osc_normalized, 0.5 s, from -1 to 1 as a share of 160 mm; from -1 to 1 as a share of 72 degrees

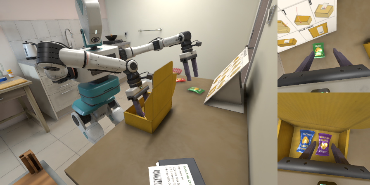R 504 -57 31, 31 3 -95, 10 -100 0, 68. L 583 359 113, 31 -5 -95, -14 -99 0, 83. Camera 849 -502 451, -59 67 -45, 78 63 -7

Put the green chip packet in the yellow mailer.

[0.000, -0.001, -0.014, 0.000, 0.000, 0.000, -0.08, 0.079, 0.191, -0.034, 0.000, 0.010, -0.018, -0.29]
